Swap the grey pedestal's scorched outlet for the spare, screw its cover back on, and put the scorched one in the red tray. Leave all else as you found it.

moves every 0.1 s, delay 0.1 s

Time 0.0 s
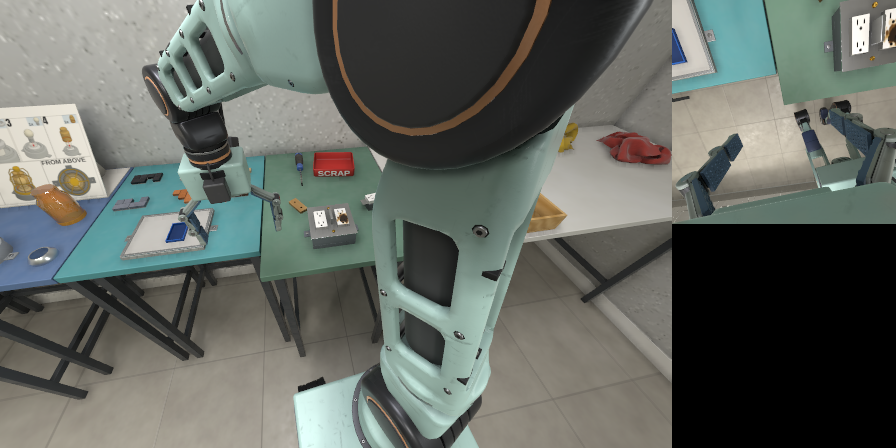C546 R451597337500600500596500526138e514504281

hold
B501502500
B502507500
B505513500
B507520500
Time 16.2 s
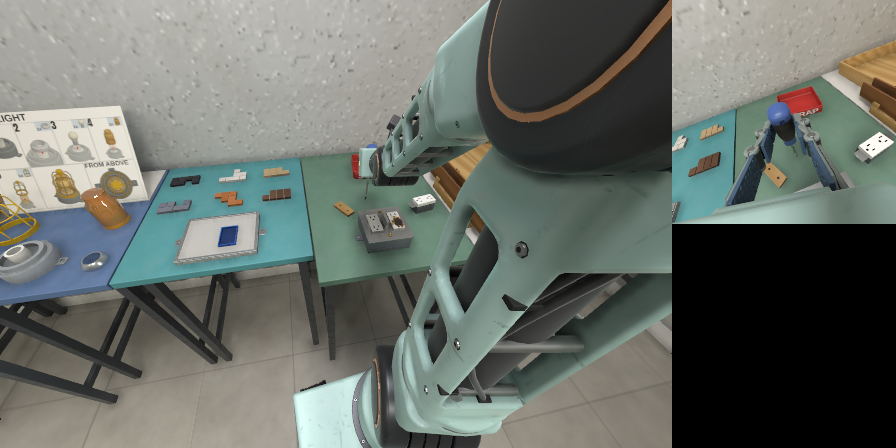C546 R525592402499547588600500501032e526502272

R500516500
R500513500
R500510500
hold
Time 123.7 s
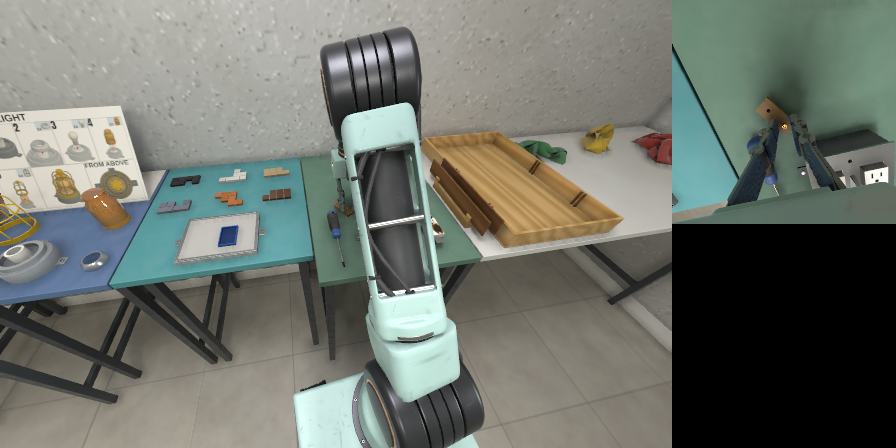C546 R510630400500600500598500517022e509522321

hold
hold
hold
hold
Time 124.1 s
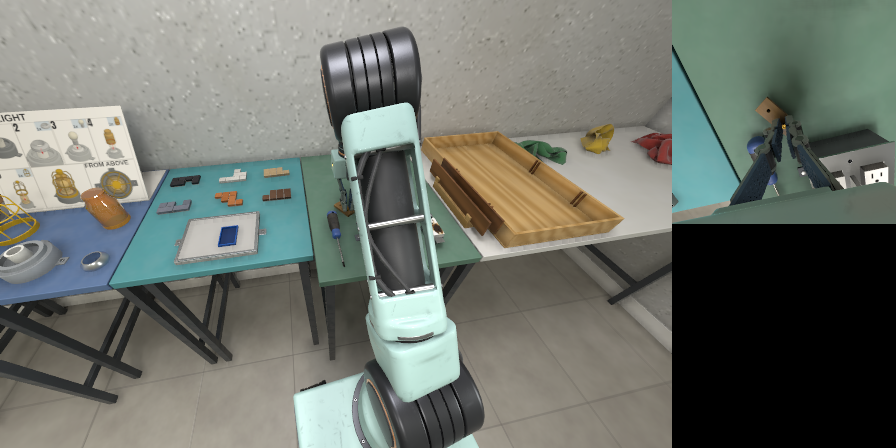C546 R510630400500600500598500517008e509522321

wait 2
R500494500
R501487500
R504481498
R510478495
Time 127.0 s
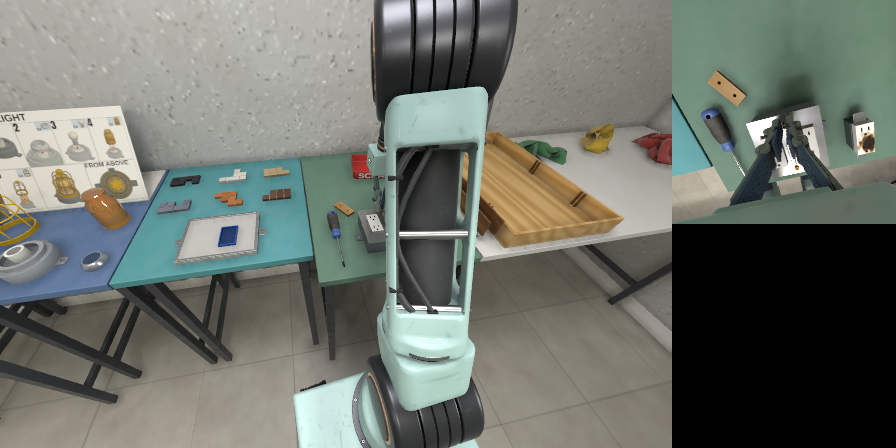C546 R533619387500600500598500517008e520513308

R500503500
R500506500
R500505500
hold
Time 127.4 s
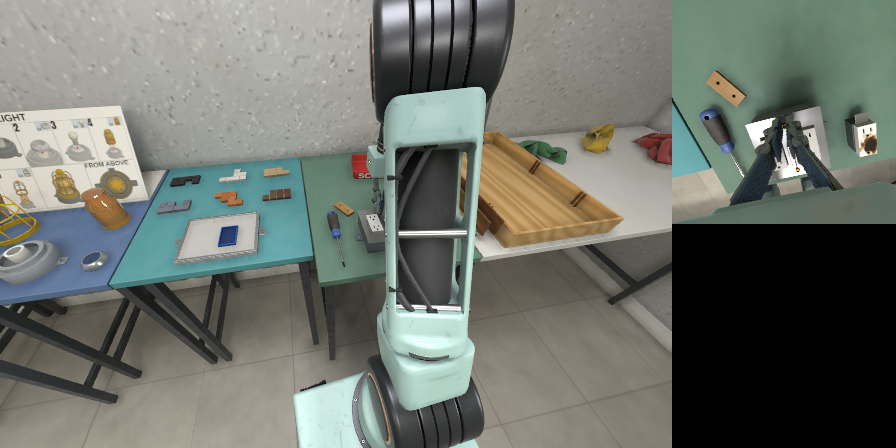C546 R533621387500600500598500517008e519513309

hold
R500500500500500500514
hold
hold
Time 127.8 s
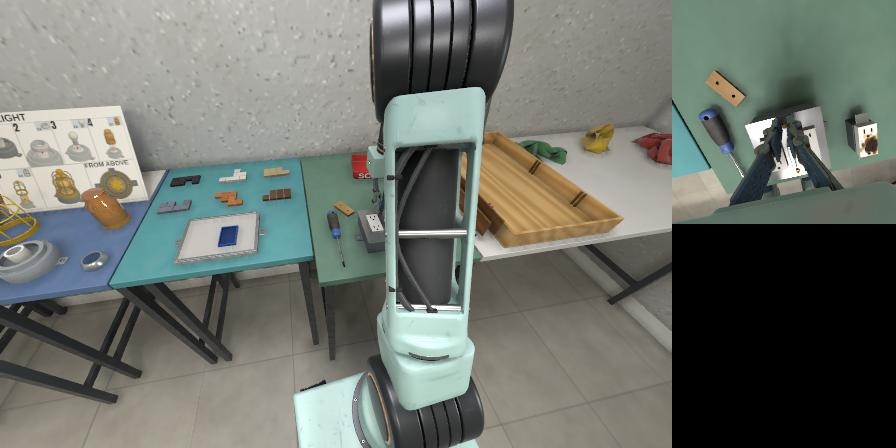C546 R533621387500600500598500517014e519513309

hold
hold
hold
R500494500
R499488500500500500540
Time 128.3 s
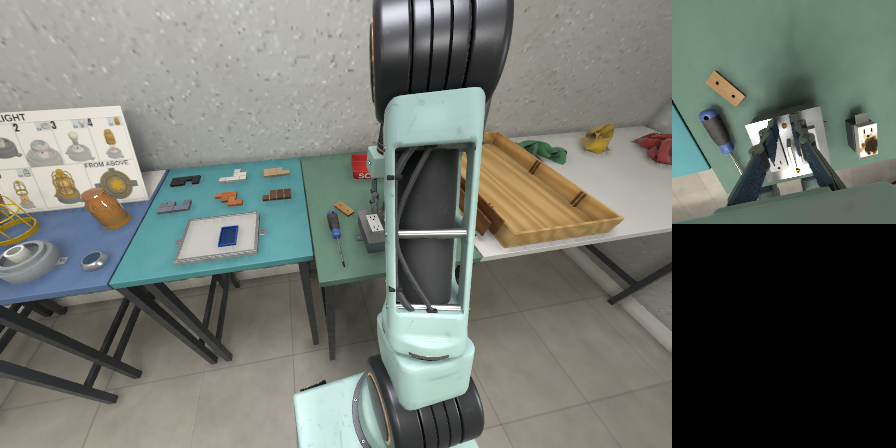C546 R533620387500600500598500517022e519513309

R495482499499500500500
R487481499496500499500
R471486498489499498500
R455493496482499497500
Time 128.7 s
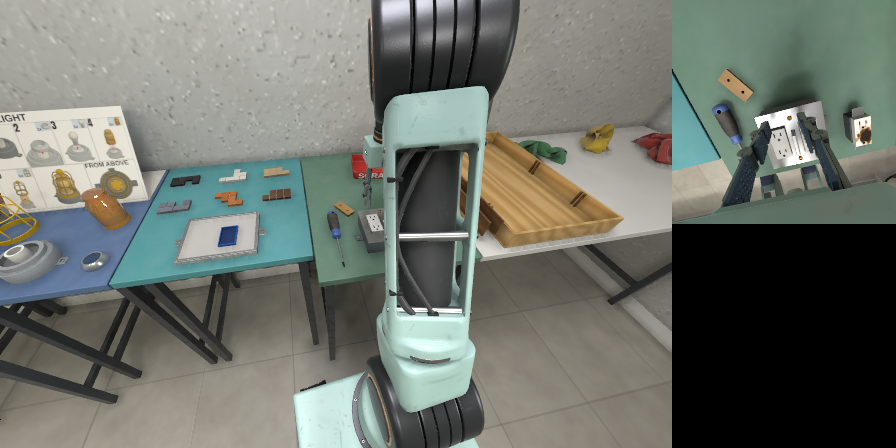C546 R529613387501600496598500517055e519512307

R446501495477499495500
R444505493475499495500
R450511494478499496500
R461514495483499498500
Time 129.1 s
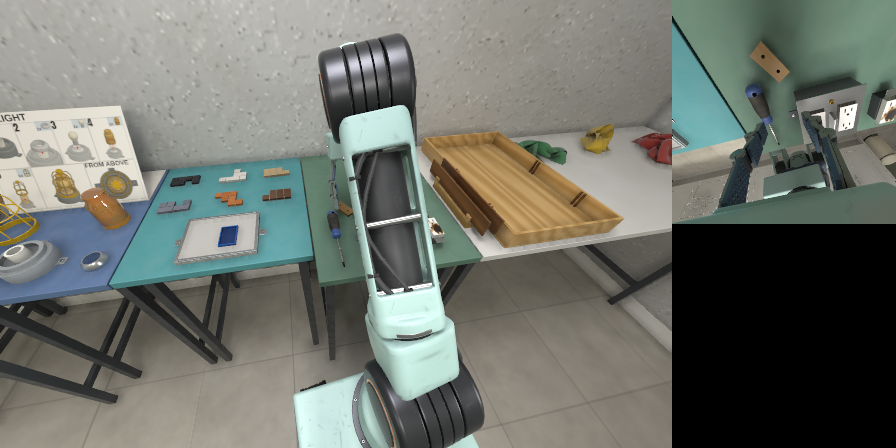C546 R507613384508593464598499519062e509524322

R475514496489499499500
R488512498494500500500e490517512
R496506499
R499502500
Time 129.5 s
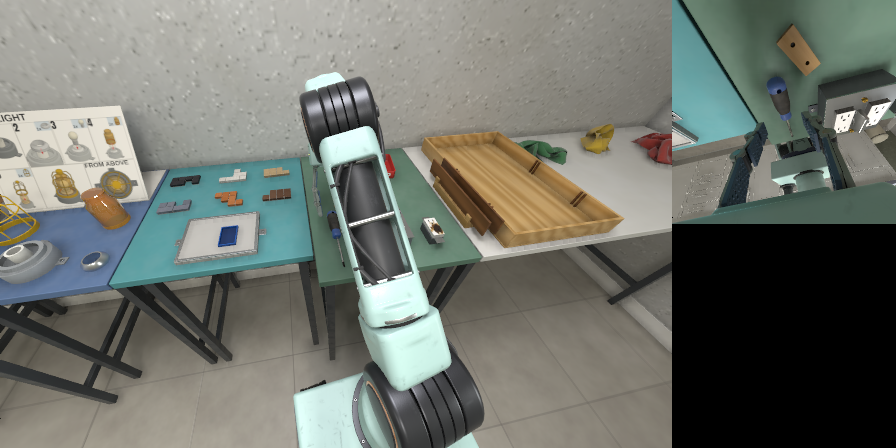C546 R498618383510587451598500520062e502536332

hold
hold
hold
R501507502
R501515503500501500500
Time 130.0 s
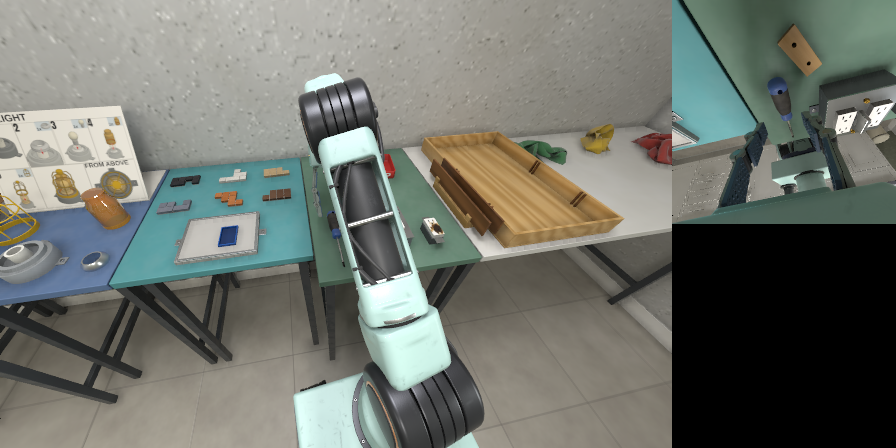C546 R498619383510587451598500520062e502536333

R502523504
R502527504500501500500
R501525503
R500517501
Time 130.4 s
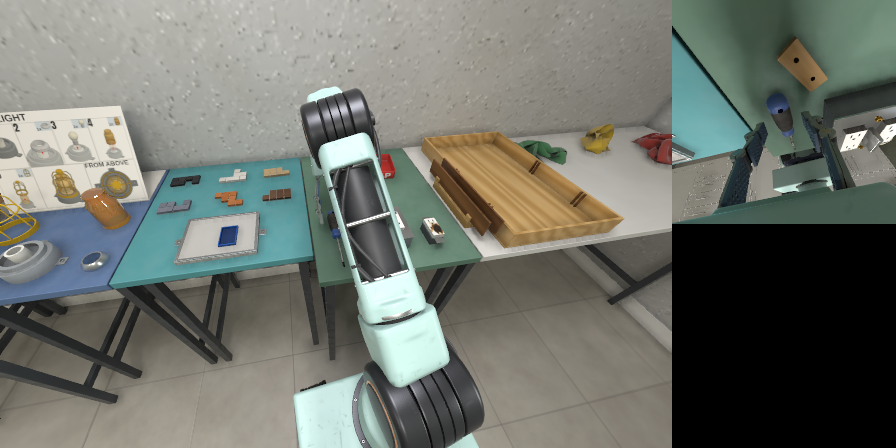C546 R498629384509586451598500519062e501540336

R500509500
hold
hold
R501499500500500500460
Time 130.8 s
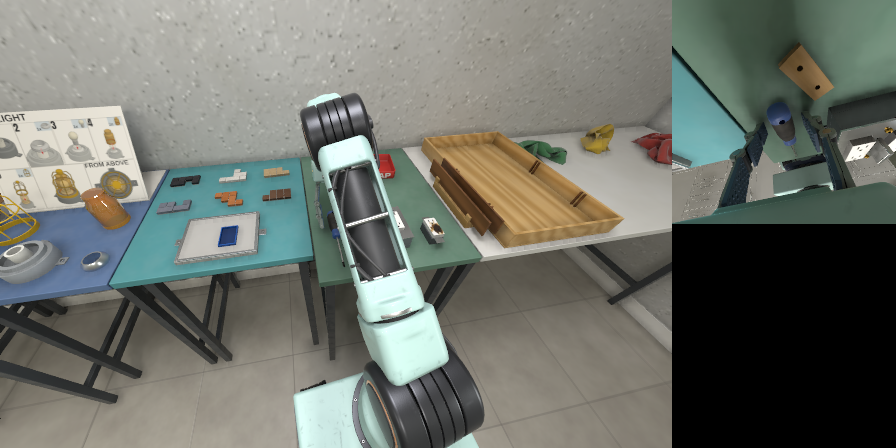C546 R498632384509587451598500519062e501542337

R501500500500500500460
R500500500500501500460
R500500500500500500460
R500500500500500500460
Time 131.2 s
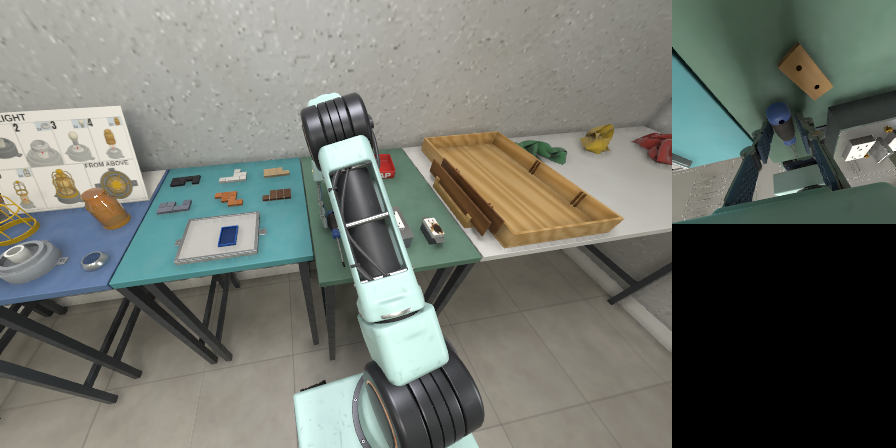C546 R498632384509587451598500518034e501542337

hold
hold
hold
Re494501499
Re485504497
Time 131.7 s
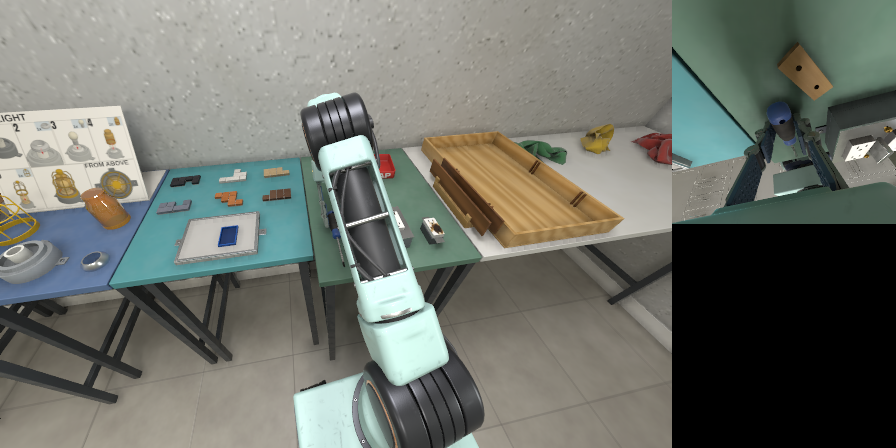C546 R498632384509587451598500518032e501542337

Re480507496
R500500500e478509496
Re478510496
Re478512497
